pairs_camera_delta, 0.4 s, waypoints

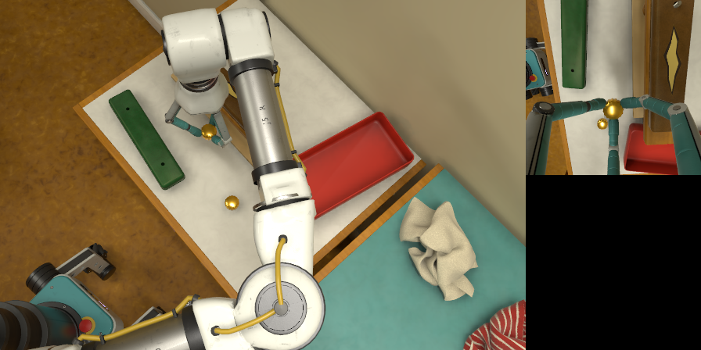R -100 -82 949, -3 32 95, 99 -13 7, 23, tips 0 -18 198, 16 9 198, -15 9 198. Camera 1018, 3 -33 -94

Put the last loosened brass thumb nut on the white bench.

position x=+1 y=+67 z=+80 rotation rx=-1.4 ry=+11.6 rz=+34.9 grip=-14 thumb thumb_x=+0 thumb_y=+10 thumb_z=-3 index index_x=-14 index_y=-9 index_z=-5 middle middle_x=+12 middle_y=-8 middle_z=-5
